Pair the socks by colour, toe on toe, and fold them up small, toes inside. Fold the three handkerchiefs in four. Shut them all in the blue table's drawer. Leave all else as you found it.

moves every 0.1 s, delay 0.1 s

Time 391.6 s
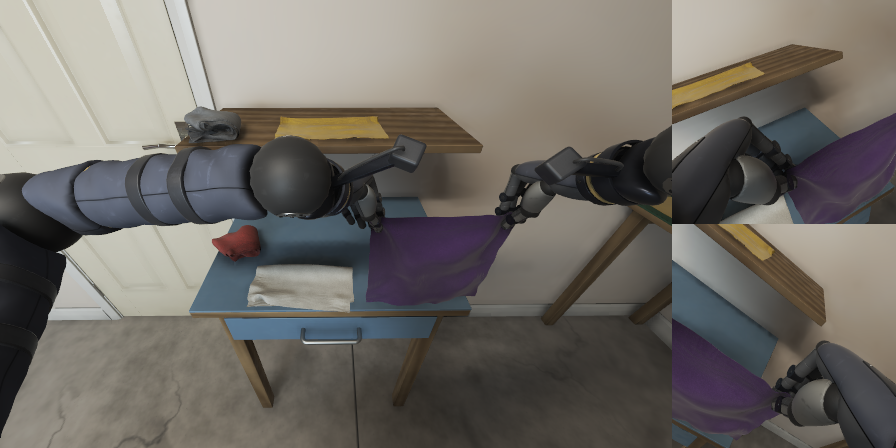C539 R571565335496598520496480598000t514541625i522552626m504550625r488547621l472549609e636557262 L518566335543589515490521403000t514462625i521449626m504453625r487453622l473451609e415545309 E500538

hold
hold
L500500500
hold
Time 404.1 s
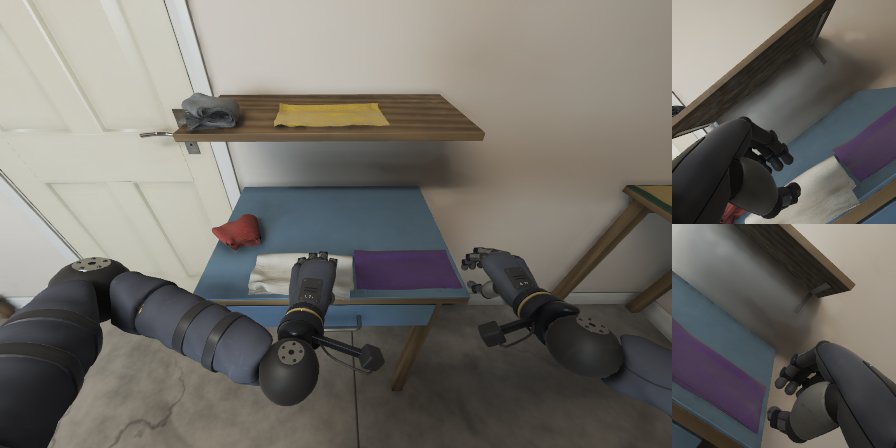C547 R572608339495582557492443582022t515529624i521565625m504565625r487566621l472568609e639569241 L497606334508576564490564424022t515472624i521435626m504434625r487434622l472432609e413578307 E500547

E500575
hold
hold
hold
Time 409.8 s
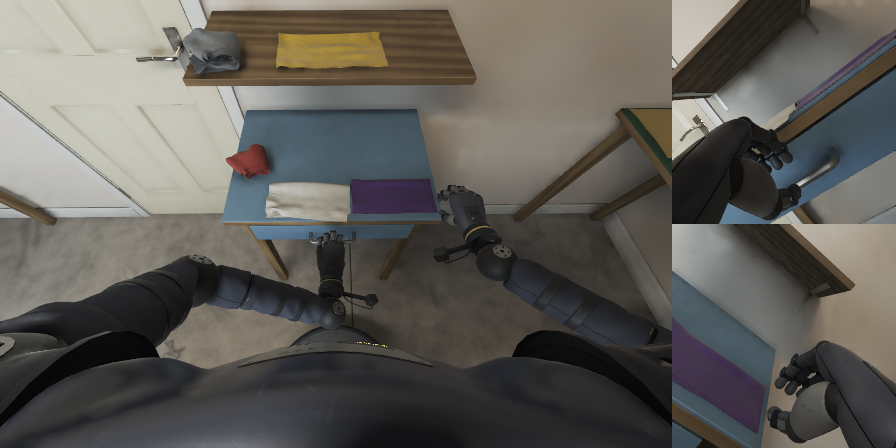C562 R573648342495582557492443582022t515529624i521565625m504565625r487566621l472568609e626596237 L502684328500574567500567426026t515473624i521433626m504433625r487432622l472430609e436619282 E500562

hold
hold
L500505504
L500510509
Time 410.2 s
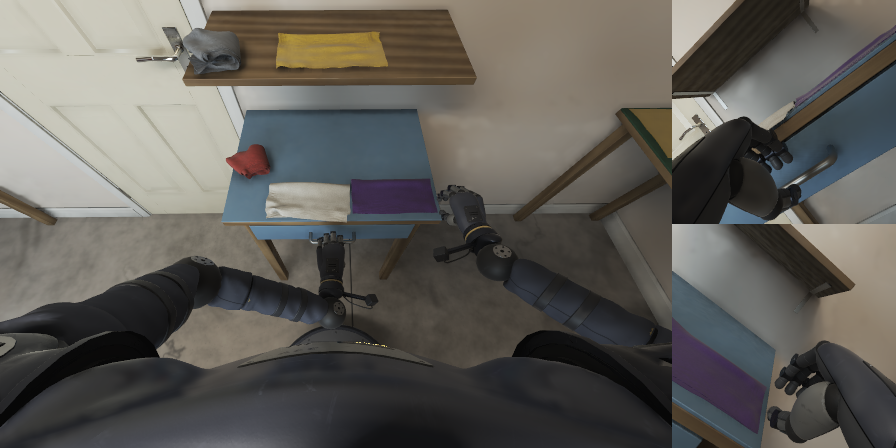C562 R573648342495582557492443582022t515529624i521565625m504565625r487566621l472568609e626596237 L502685329500574567500567426026t515473624i521433626m504433625r487432622l472430609e437619282 E500562

L501512511
L500512511
L499513510
L500512509
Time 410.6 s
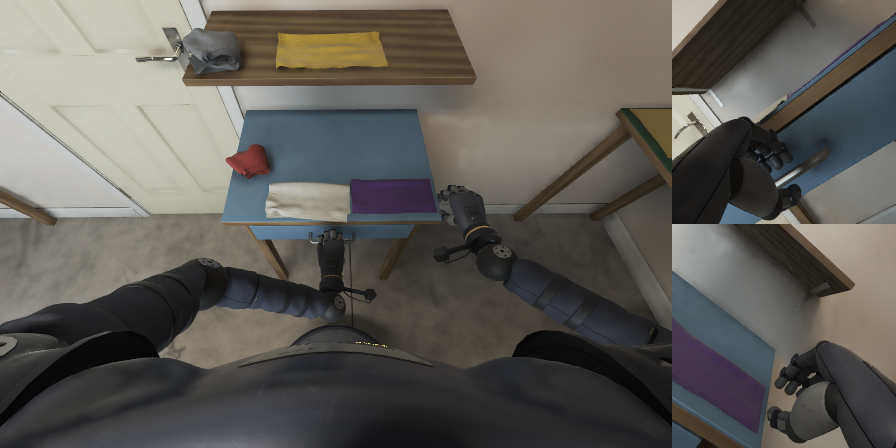C562 R573648342495582557492443582022t515529624i521565625m504565625r487566621l472568609e626596237 L502690334500574567500567426026t515473624i521433626m504433625r487432622l472430609e440620281 E500562

L500507505
hold
L500500500
hold
Lt500496500i500505500m500504500r500505500l500504500
Lt500495500i500506500m500505500l500505500
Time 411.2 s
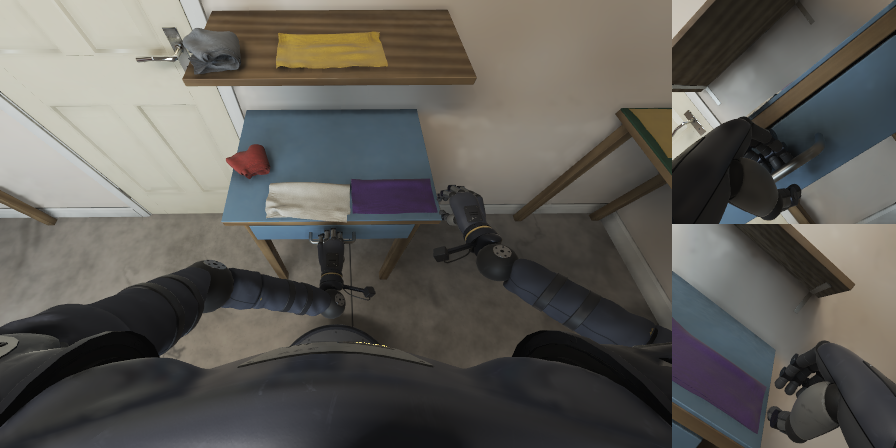C562 R573648342495582557492443582022t515529624i521565625m504565625r487566621l472568609e626596237 L502692335500574567500567426024t515473624i521434626m504433625r487433622l472431609e442620280 E500562

Lt500495500i500506500m500505500r500506500l500505500
Lt500496500i500506500m500505500r500506500l500505500
Lt500496500i500506500m500505500r500506500l500504500
Lt500496500i500506500m500505500r500506500l500504500
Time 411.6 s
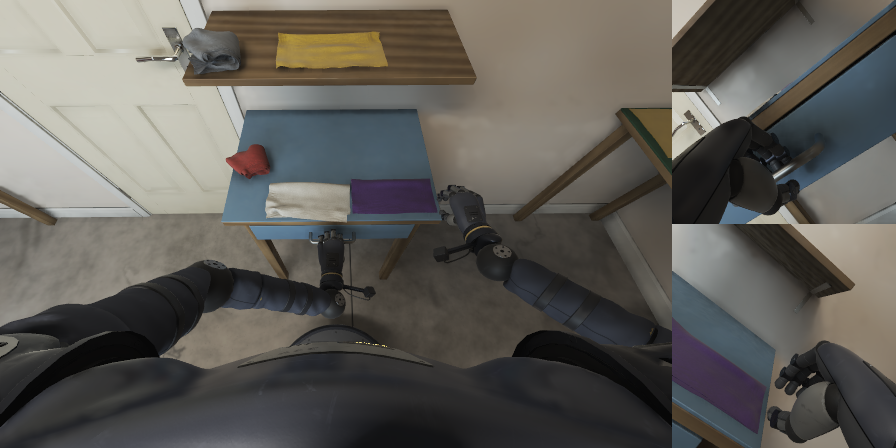C562 R573648342495582557492443582022t515529624i521565625m504565625r487566621l472568609e626596237 L502692335500574567500567426011t515467624i521442626m504440626r487441622l472438609e442620280 E500562

Lt500496500i500506500m500506500r500506500l500504500
Lt500496500i500502499m500506500r500501499l500504500
Lt500496500i500501499m500506500l500504500
Lt500496500l501505500
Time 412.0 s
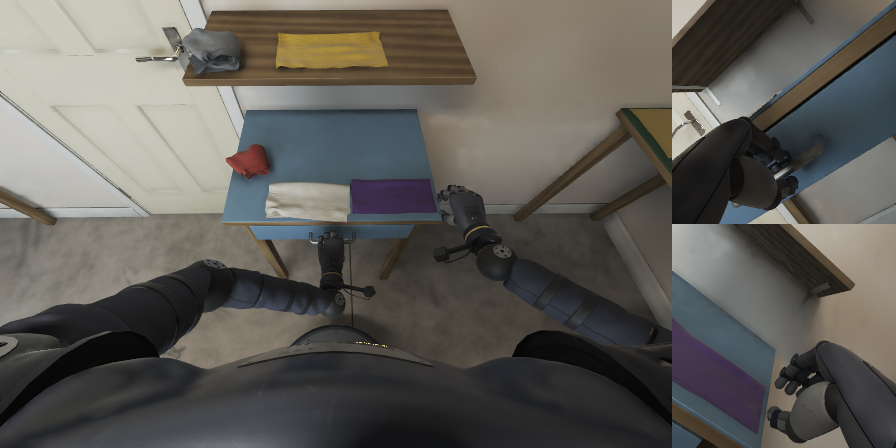C562 R573648342495582557492443582022t515529624i521565625m504565625r487566621l472568609e626596237 L502692335500574567500567426001t515462624i521444626m504447626r487443622l472442609e442620280 E500562

Lt500495500l501499500
Lt500493498i499504499m500503499l501501500
Lt502477490i499513495m501508496r501503499l501502499
Lt505465479i498521490m501512493r501505498l500503499
Lt506462476i498523488m501513492r501506498l500504499
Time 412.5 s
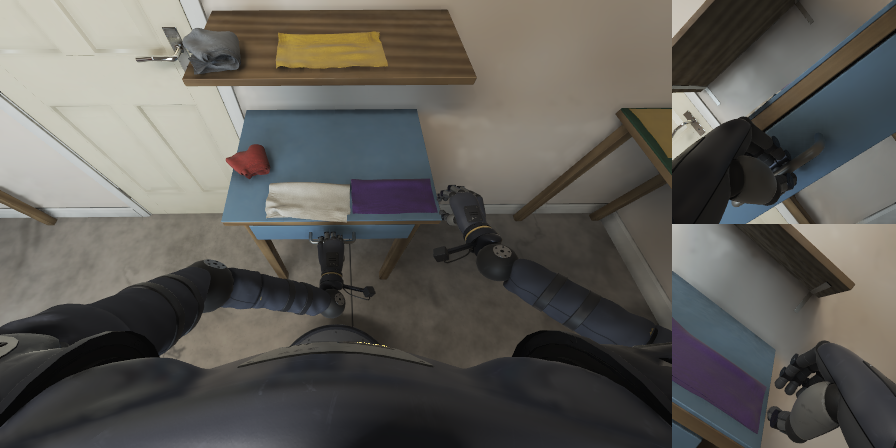C562 R573648342495582557492443582022t515529624i521565625m504565625r487566621l472568609e626596237 L502692335500575567500567425000t516457623i522446625m504450625r488444621l472442609e442620280 E500562

Li497523488
Lt505464478i497522489m501510494
Lm499509495r501504498l501506498
L501496495
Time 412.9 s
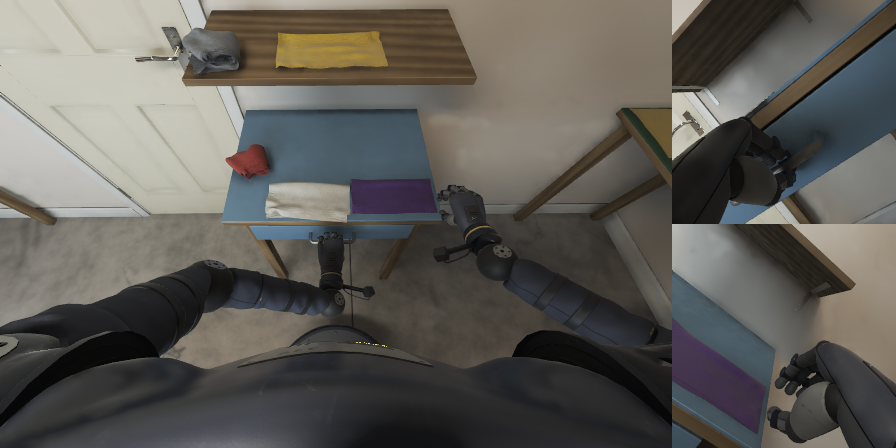C562 R573648342495582557492443582022t515529624i521565625m504565625r487566621l472568609e626596237 L502693335499575566499566425000t516456623i521447625m505452624r488446621l472441610e442620280 E500562

L501496493
L500496489
R499499498 L500496486
L500496484e499501498
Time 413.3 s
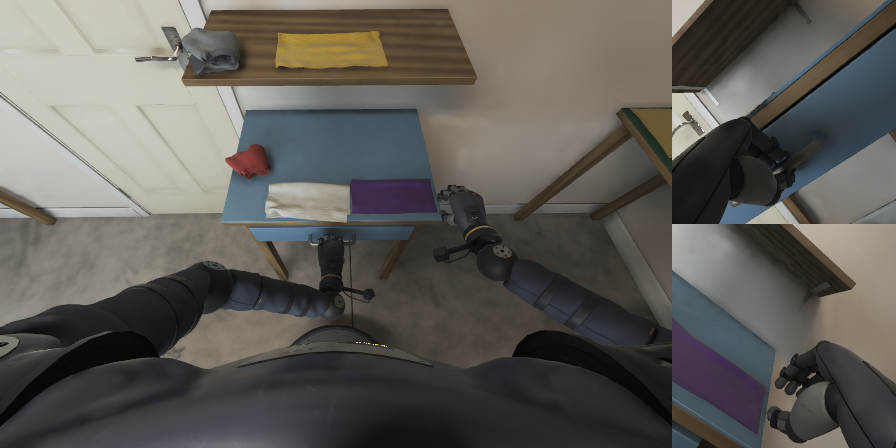C562 R573648342495582557492443582022t515529624i521565625m504565625r487566621l472568609e626596236 L502693332500575566499566425000t515456623i520447625m502452624r488446620l471441609e441621279 E500562

L500496483
L500496483
L500496482
L500496482
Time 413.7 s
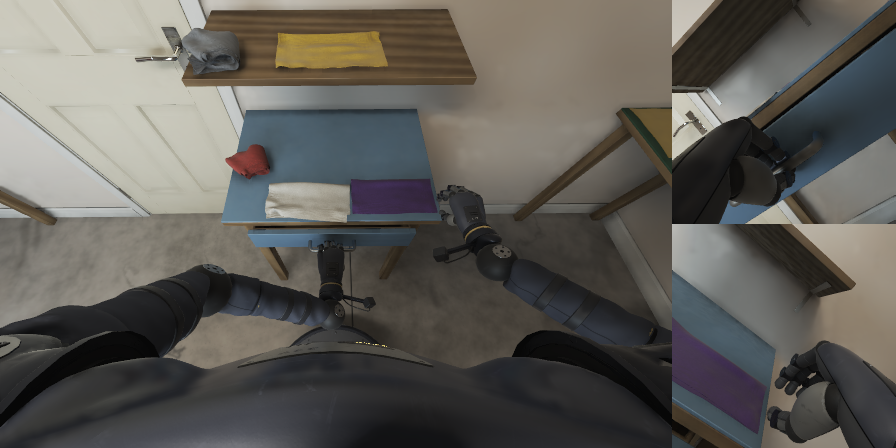C562 R572649342495582557492443582022t515529624i521565625m504565625r487566621l472568609e626596236 L502693326500575566499566425000t515456623i520447625m502452624r488446620l471441609e441622277 E500562

L500496483
L500496488t505465479r500503499
hold
hold
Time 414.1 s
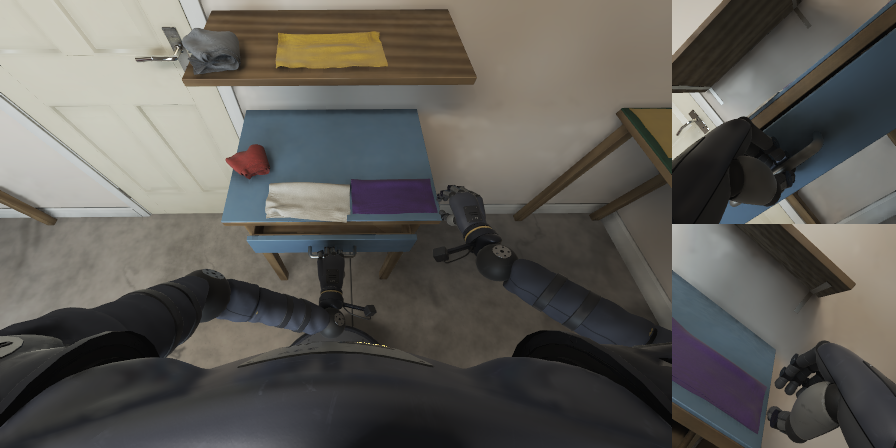C562 R572649342495582557492443582022t515529624i521565625m504565625r487566621l472568609e626596236 L502693323500575566499566425000t515456623i520447625m502452624r488446621l471441609e440622276 E500562

hold
L500496489
L500496481
L500496475
L500496473
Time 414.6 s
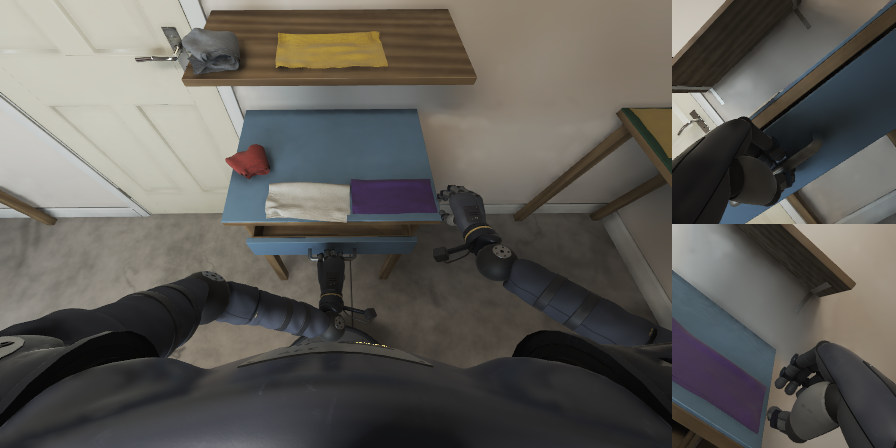C562 R572649342495582557492443582022t515529624i521565625m504565625r487566621l472568609e626596236 L502693319500575566499566425000t515456623i520447625m502452624r487446621l471441609e440623274 E500562

L500496471e495508482
L500496468e493510477
L499496467e493510475
L499496467e495508477
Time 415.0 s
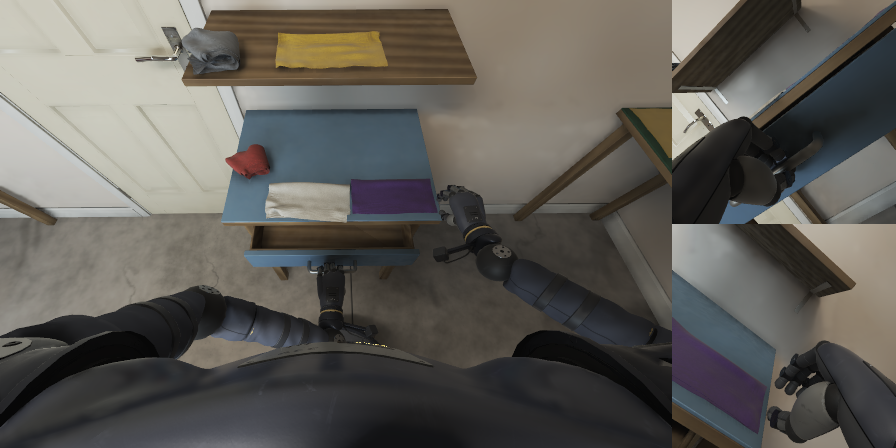C562 R572648342495582557492443582022t515529624i521565625m504565625r487566621l472568609e626596236 L502693306500575566499566425000t515456623i520447625m502452624r487446621l471441609e437627265 E500562

L499496467e497507477
L499496467e496507475
L499496468e496506473
L499496470t505466480m502508496l502507498e496505473
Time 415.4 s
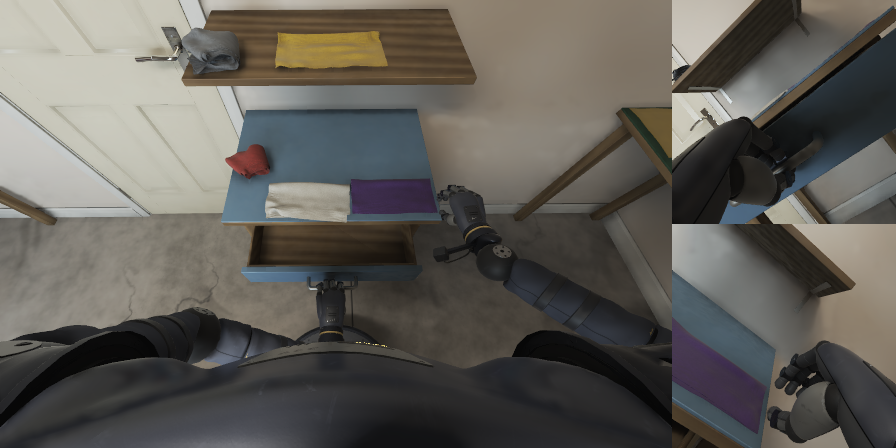C562 R572648342495582557492443582022t515529624i521565625m504565625r487566621l472568609e626596236 L502693295500575566499566425000t515456623i520447625m502452624r487446621l471441609e436629256 E500562

L499496472e498504477
L499496474e498503479
L499496478e498503481
L499496482e498502484
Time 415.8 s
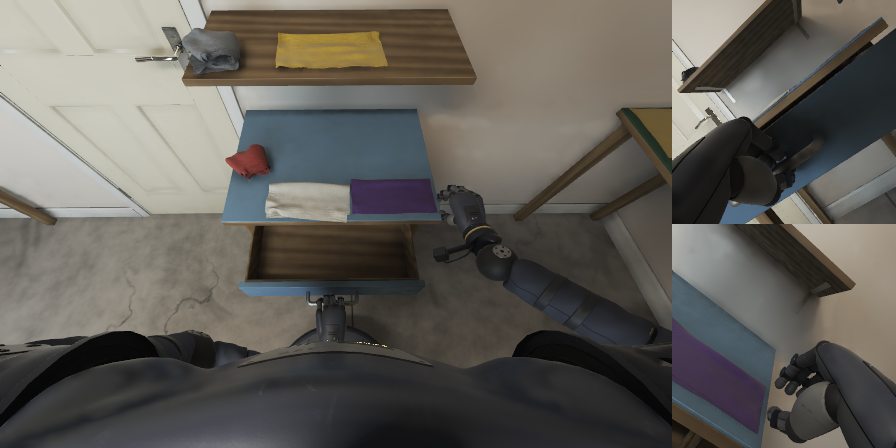C562 R572649342495582557492443582022t515529624i521565625m504565625r487566621l472568609e626596236 L502693285500575566499566425000t515456623i520447625m502453624r487446621l471442609e435631247 E500562

L499496488
hold
hold
hold
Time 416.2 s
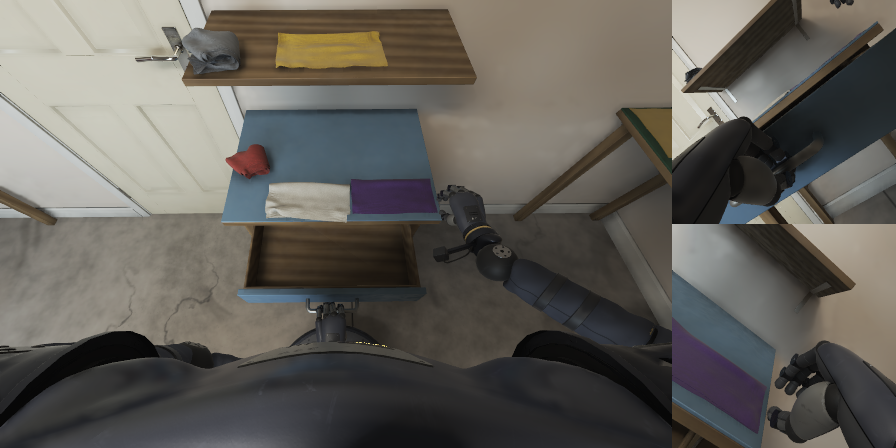C562 R572648342495582557492443582022t515529624i521565625m504565625r487566621l472568609e626596236 L503693282500575566499566425000t515456623i520447625m502453624r487446621l471442609e435631245 E500562

R499499501 L499496498 B499500500
R499499503 L499496500 B497500500
R500499504 L499496502 B494500500
R500499506 L499496505 B492500500
R499498508 L499496507 B490500500
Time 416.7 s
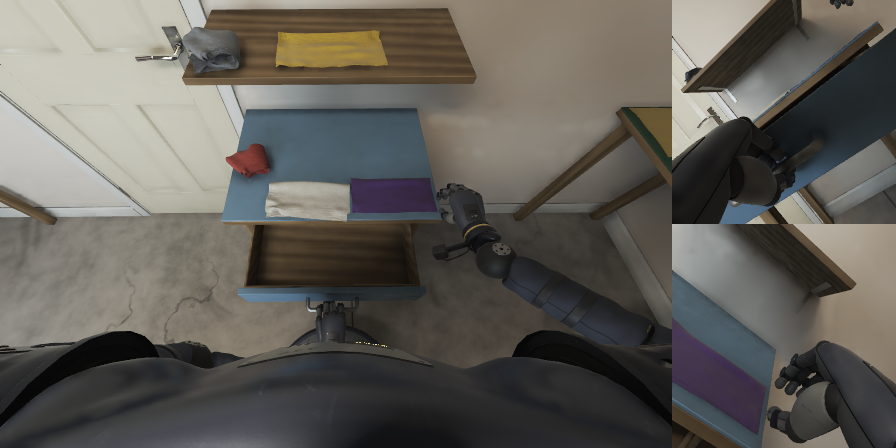C562 R573649344495582557492443582022t515529624i521565625m504565625r487566621l472568609e626597237 L503693284500575566499566425000t515456623i520447625m502453624r487446621l471442609e435631246 E500562

R499499510 L499496508 B489500500
R500499511 L499496510 B487500500
R500499513 L499496511 B486500500
R499499513 L499496512 B485500500
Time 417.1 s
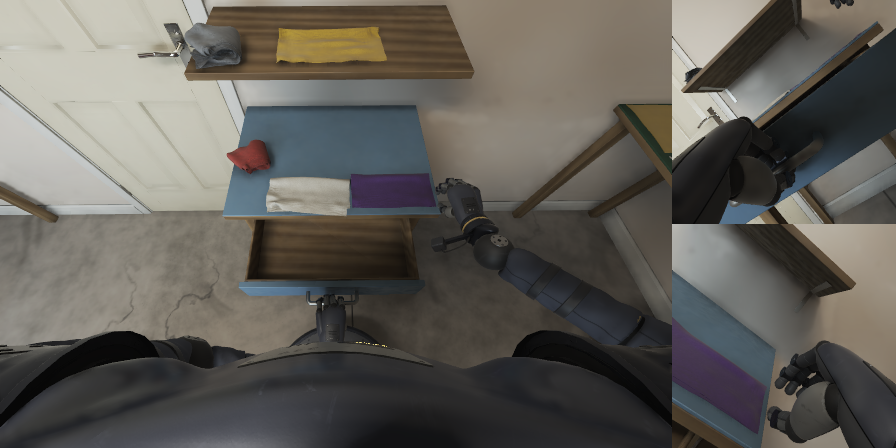C562 R572649349495582557492443582022t515529624i521565625m504565625r487566621l472568609e624598241 L502693289500575566499566425000t515456623i520448625m502453624r488446621l471442609e435631248 E500562

R499499513 L499496512 B485500501
R500498514 L499496512 B484500501
R500498515 L499496512 B485500500
R499499513 L498496512t504466480l503507498 B485500500
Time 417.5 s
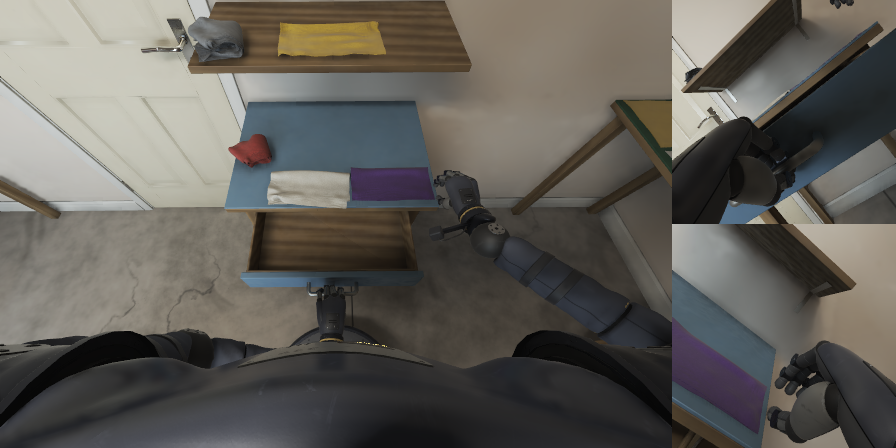C562 R572648356495582557492443582022t515529624i521565625m504565625r487566621l472568609e622600245 L503693296500575566499566425000t515456623i520447625m502453624r488446621l471442609e435630251 E500562

R499499512 L498496511 B486500500
R500499511 L499496510 B487500500
R499498510 L499496508 B489500500
R499499508 L498496507 B490500500
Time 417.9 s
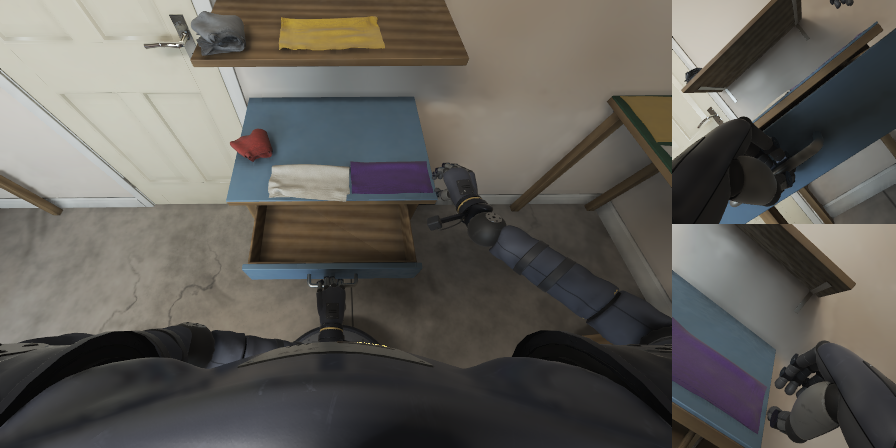C562 R572649361495582557492443582022t515529624i521565625m504565625r487566621l472568609e621602250 L502693302500575566499566425000t515456623i520448625m502453624r488446621l472442609e435630254 E500562

R499499507 L498496505 B492500500
R499499504 L499496502 B495500500
R500499502 L499496500 B497500500
hold
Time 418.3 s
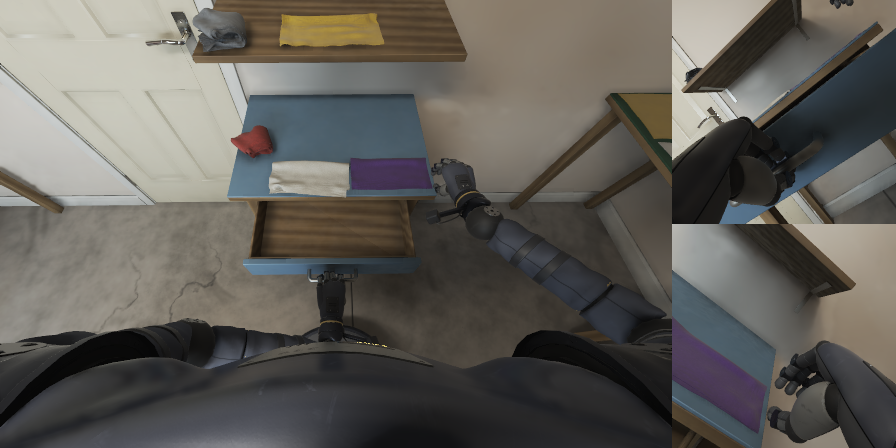C562 R572648365495582557492443582022t515529624i521565625m504565625r487566621l472568609e620602252 L502693305500575566499566425000t515456623i520448625m502453624r488446621l472442609e435629255 E500562

hold
L500499493500500500500
L500499487
L499499481
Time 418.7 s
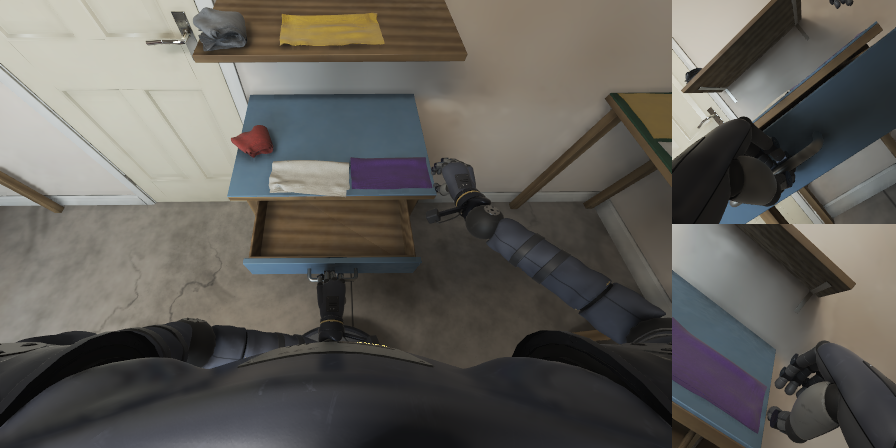C562 R572649365495582557492443582022t515529624i521565625m504565625r487566621l472568609e620602252 L503693304499575566498566425000t515456623i520447625m502453624r488446621l471442609e435630255 E500562

L499499479
L499499480
L499499480
L499499481t504467481i499523488r500502499l502507498
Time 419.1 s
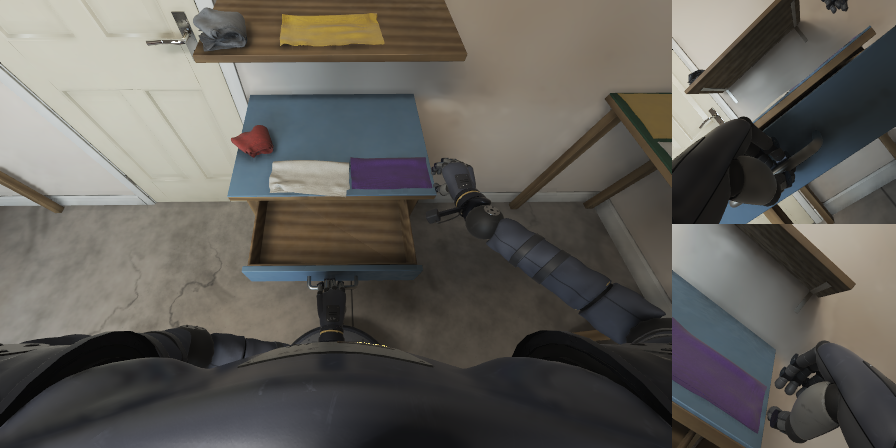C562 R572649365495582557492443582022t515529624i521565625m504565625r487566621l472568609e620602252 L503693297499575566498566425000t515456623i520447625m502453624r488446621l471442609e434630251 E500562

L499499482
L500499483
L500499484
L499499489i498522489l502508497
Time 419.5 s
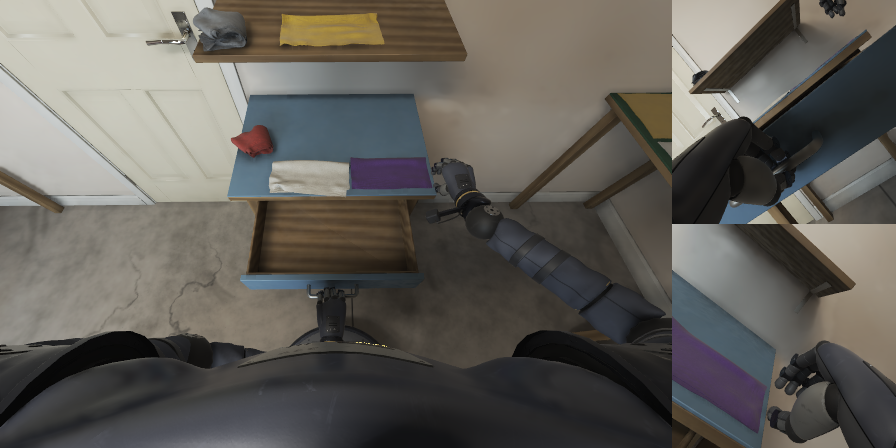C562 R572649365495582557492443582022t515529624i521565625m504565625r487566621l472568609e620602252 L503693291499575566498566425000t515456623i521448625m502453624r487446620l471442609e435631248 E500562

hold
hold
L500499492
L500499488
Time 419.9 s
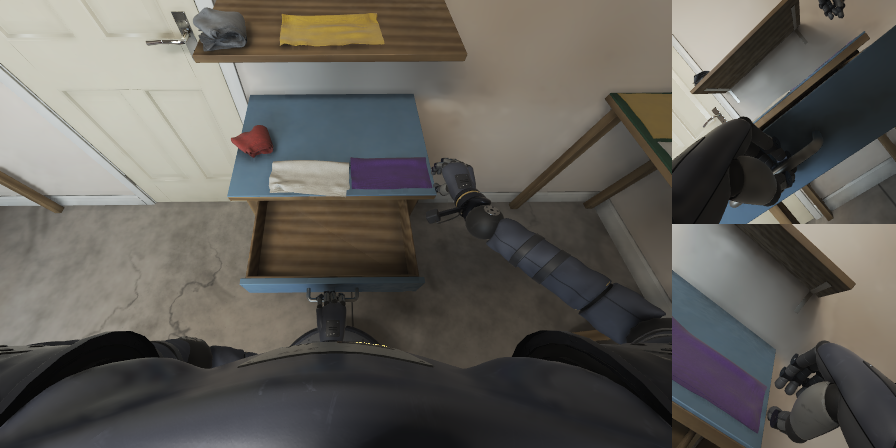C562 R572649365495582557492443582022t515529624i521565625m504565625r487566621l472568609e620602252 L503693290499575566498566425000t515456623i522448625m502453624r487447620l471442609e434631247 E500562

L500499486
L500499488
L500499492
hold
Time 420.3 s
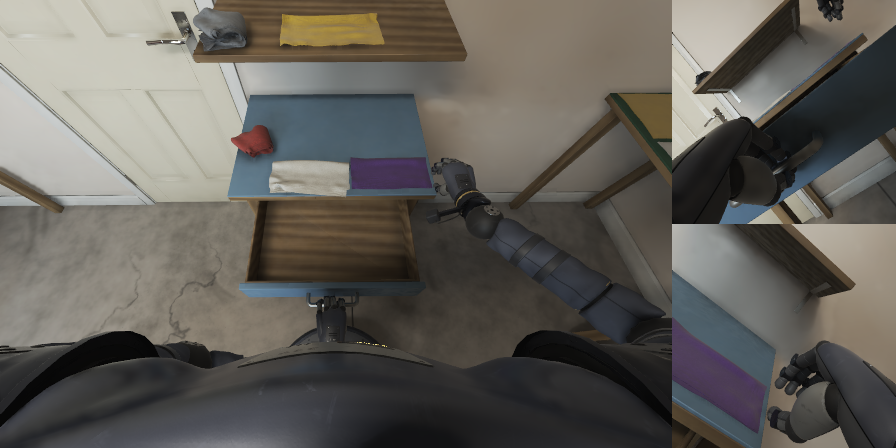C562 R572648365495582557492443582022t515529624i521565625m504565625r487566621l472568609e620602252 L503693287499575566497566425000t515456623i522448625m503453624r487447620l471443609e435631246 E500562

hold
L500499492
L500499488e502500497
L500499486t503467482r500501500l503508497
L500499486
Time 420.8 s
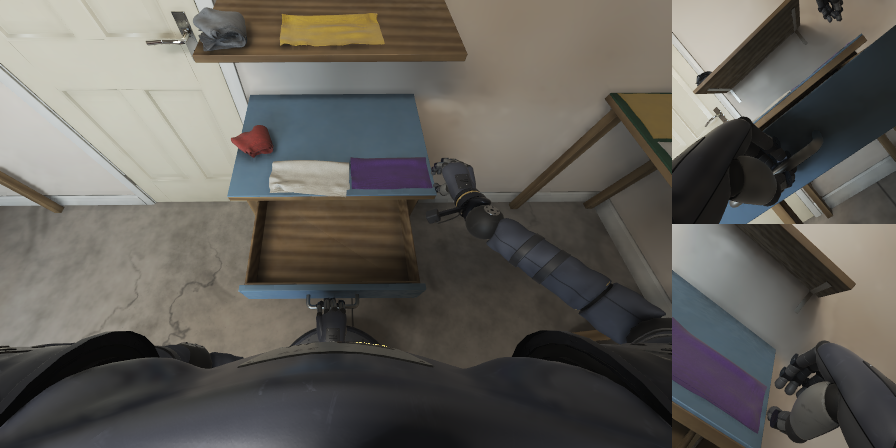C562 R572649365495582557492443582022t515529624i521565625m504565625r487566621l472568609e620602252 L503693285499575566498566425000t515455623i522447625m502453624r487446621l471442609e435631245 E500562

L500499486t506464477m503510494r501504499l502504500
hold
hold
L500498487
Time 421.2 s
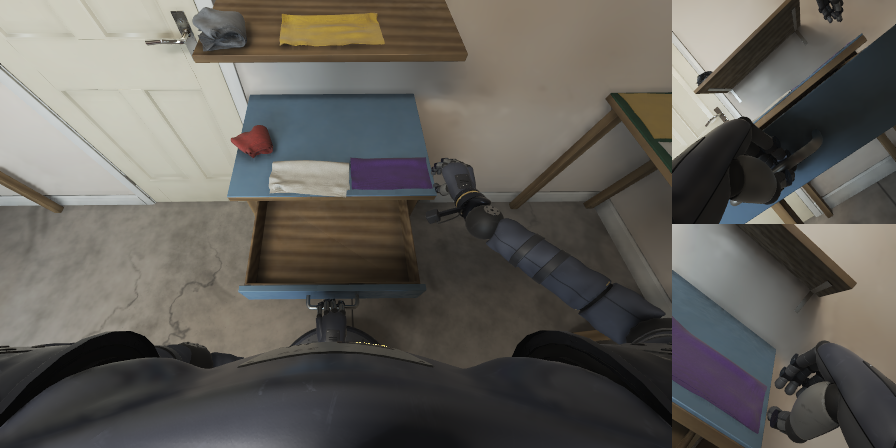C563 R572649364495582557492443582022t515529624i521565625m504565625r487566621l472568609e620602251 L503693284499575566498566425000t515454622i522446625m502452625r487446621l472440610e435631245 E500562

L500498488t504473485i498519492m502508495l501505499
L500498493501499498500t501490496i499507498m501503499r500501499l500502500
L499498499501498498500t500501500i501500500m500499500r500499500l500499500
L499497499t501502500i503499500m500498500r500498500l501498500
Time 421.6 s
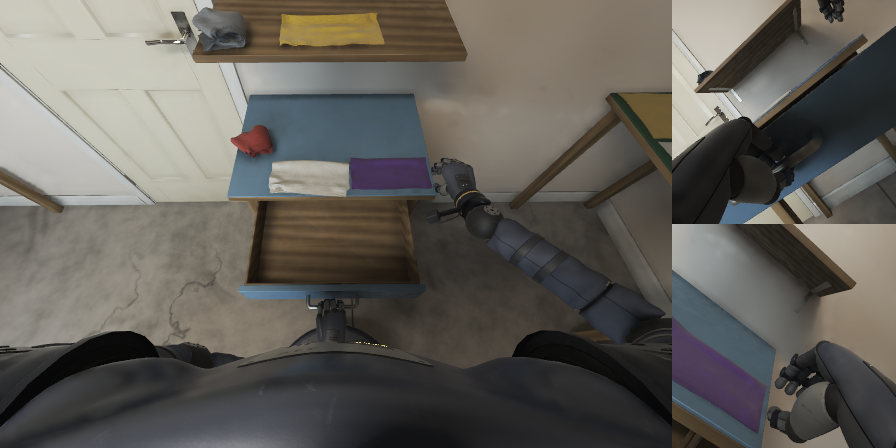C562 R572649365495582557492443582022t515529624i521565625m504565625r487566621l472568609e620602252 L503693285500575567499567425000t515456623i521444626m502451625r487445621l472439611e435631245 E500562

Lt500502499i501497499m500497499r500497500l501497500
L500498498t500503499i501496499m500496499r500496500
L500498498t500514501i500488499m500485499r500487500l500492499
Lt500524501i500485500m500481499r500482500l501492499
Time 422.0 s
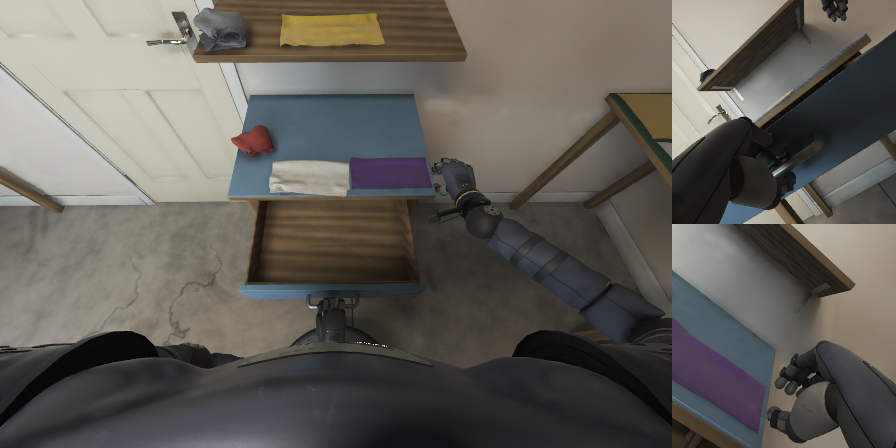C562 R573649365495582557492443582022t515529624i521565625m504565625r487566621l472568609e620602252 L503692285500574567500567426013t515465623i522435625m502440625r487435622l473433610e435631245 E500562

L499499498t500518501i499490500m501483499r500489500
Lt500508501m502491501r501497500l500495499
L500499498m502498501
L500494495m501501501
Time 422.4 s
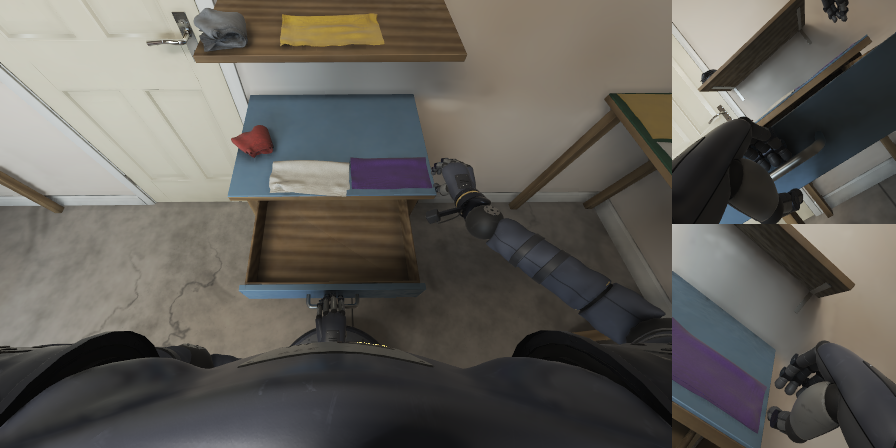C562 R573649365495582557492443582022t515529624i521565625m504565625r487566621l472568609e620602252 L503692284499574567500567426036t515478624i521428625m504427625r488428622l473427609e435631245 E500562

L500488491
L500486489
L499485489
L493479493497502500500e477497493
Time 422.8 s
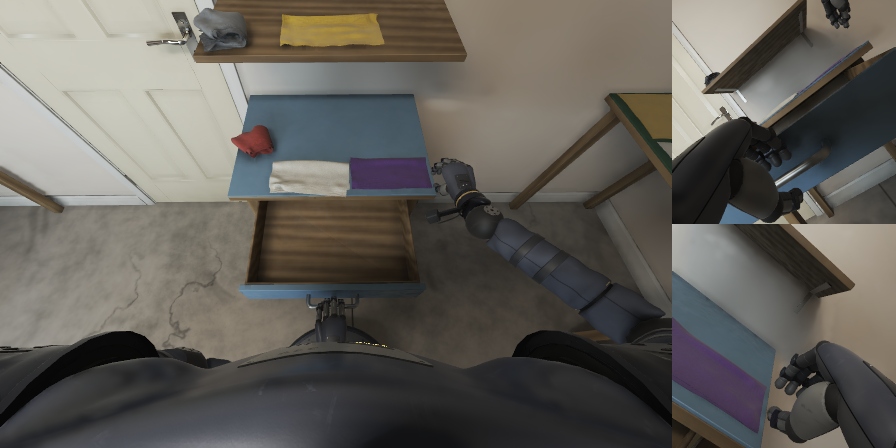C562 R572648365495582557492443582022t515529624i521565625m504565625r487566621l472568609e620602253 L502685279500575566500566425034t515478625i521428625m504428625r488428622l473426609e432631243 E500562

L488471498494505500500
L484467500493506500500
L484467500493506500500
L485468499493506500500
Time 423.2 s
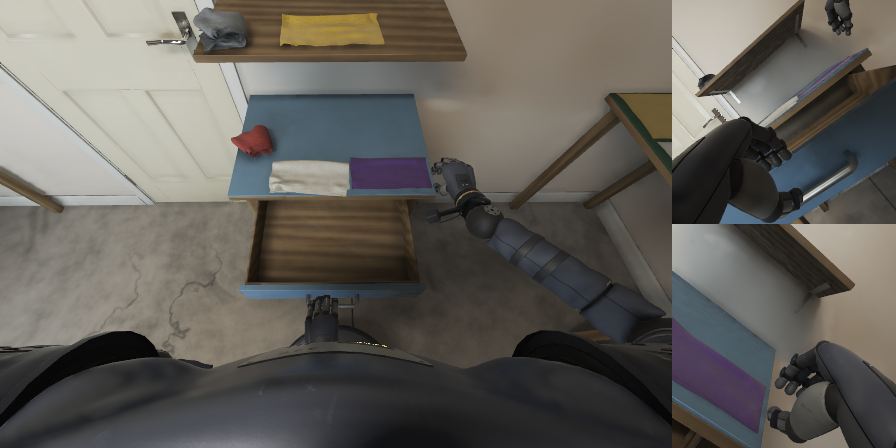C562 R573648365495582557492443582022t515529624i521565625m504565625r487566621l472568609e620602252 L497673279504581558494559419034t515478625i521428625m504428625r488428622l473426609e417627244 E500562

L485469501493507501500
L481475511494510502500e464479519
L476481521495512503500
L473484526495513503500
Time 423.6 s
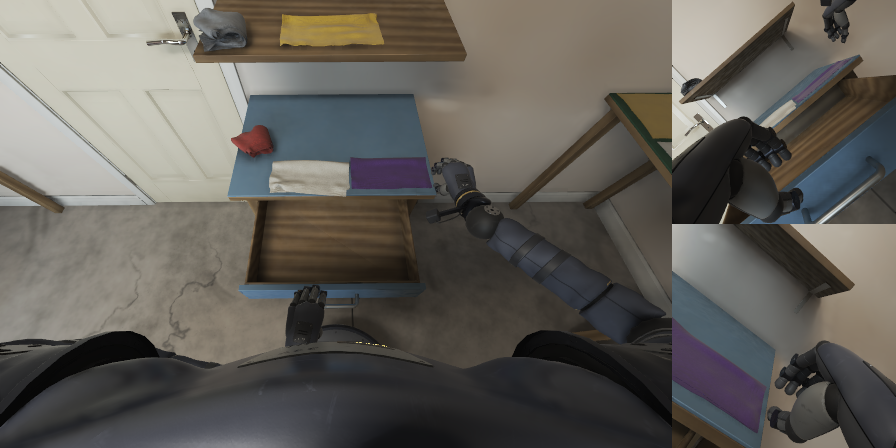C562 R572648365495582557492443582022t515529624i521565625m504565625r487566621l472568609e620602253 L488662283509587549480550416034t515478625i521428625m504428625r488428622l473426609e400618251 E500562

L473484527495513502500
L473484526495513502500
L474484525495513503500
L474484526495513503500e467451514
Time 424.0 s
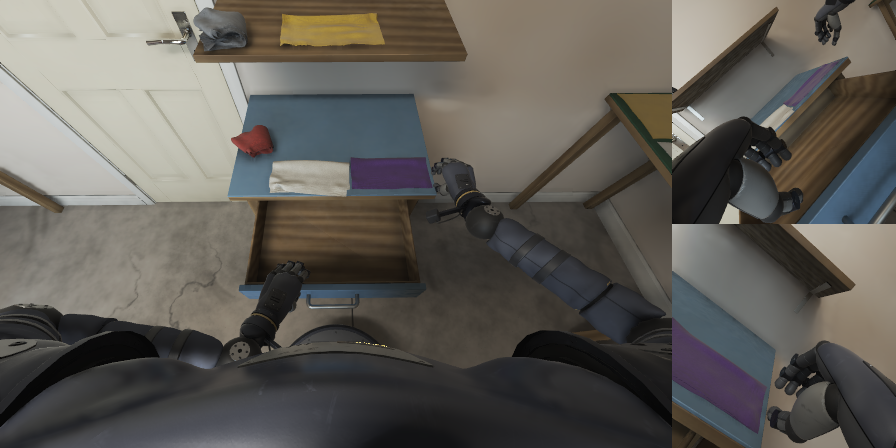C562 R573648365495582557492443582022t515529624i521565625m504565625r487566621l472568609e620602253 L477656294514591540462542418034t515478625i521428625m504428625r488428622l473426609e383599259 E500562

L474484526495513503500
L474484526495514503500
L474484526495514503500
L474484526495513503500
